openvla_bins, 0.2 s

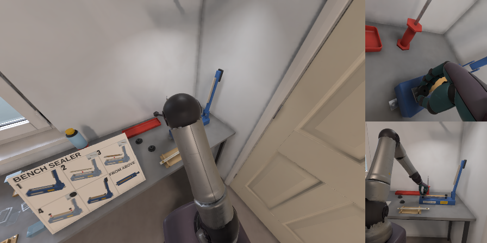R -53 41 887, -1 74 67, 27 -64 72, 17, tips 16 30 124, 24 62 126, 7 63 125, -10 40 63, -21 39 57. Base. Camera 1461, 0 -74 -67

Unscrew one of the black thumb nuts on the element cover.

128 128 128 128 89 93 6 128 128 128 128 128 128 128 128 128 128 128 127 128 128 127 128 128 128
